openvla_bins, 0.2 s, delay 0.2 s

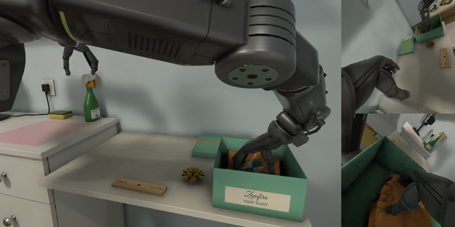R 216 158 548, 2 97 22, -87 -9 49, 67, tips 12 0 104, 18 79 105, 3 79 105, -11 80 103, -23 79 90. L -282 -132 663, 2 97 23, -92 11 -37, 59, tips 12 -3 105, 18 -75 106, 3 -75 105, -11 -76 103, -23 -77 91. Base. Camera 326, -2 -97 -22

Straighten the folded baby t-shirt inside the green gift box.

128 133 129 128 128 128 212 128 128 128 128 128 128 128 128 128 128 128 128 128 128 128 128 128 128 128 128 128 188 128 128 128 128 128 128 128 128 128 128 128 128 128 128 128 128 128 128
